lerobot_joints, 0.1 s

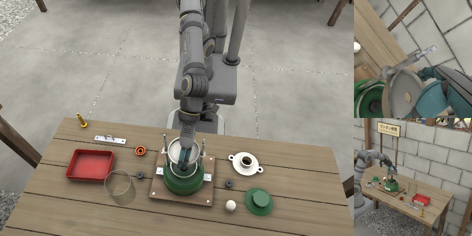R joints 35 16 42 105 -39 30 28, 549 -1 209, 2 -15 -99, 100 0 2, 81, tips 13 -15 101, 18 94 101, 4 93 103. Torso joints 475. Base. Camera 907 44 868, -59 -11 -80, -15 99 -2
{"j1.pos": 34.9, "j2.pos": 15.5, "j3.pos": 41.9, "j4.pos": 104.7, "j5.pos": -39.1, "j6.pos": 30.3, "j7.pos": 28.1, "grip.pos": 100, "thumb_x.pos": 13.2, "thumb_y.pos": -15.2, "thumb_z.pos": 100.6, "index_x.pos": 18.1, "index_y.pos": 94.0, "index_z.pos": 101.1, "middle_x.pos": 3.7, "middle_y.pos": 93.0, "middle_z.pos": 103.5, "t1.pos": 475.2, "forward.pos": 0.0, "left.pos": 0.0, "turn_left.pos": 0.0}

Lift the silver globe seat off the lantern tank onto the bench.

{"j1.pos": 37.5, "j2.pos": 13.3, "j3.pos": 44.7, "j4.pos": 101.2, "j5.pos": -32.8, "j6.pos": 34.9, "j7.pos": 22.0, "grip.pos": 100, "thumb_x.pos": 11.2, "thumb_y.pos": -7.0, "thumb_z.pos": 102.5, "index_x.pos": 17.5, "index_y.pos": 84.6, "index_z.pos": 104.2, "middle_x.pos": 3.4, "middle_y.pos": 85.6, "middle_z.pos": 104.8, "t1.pos": 475.3, "forward.pos": 0.1, "left.pos": -0.1, "turn_left.pos": 0.0}
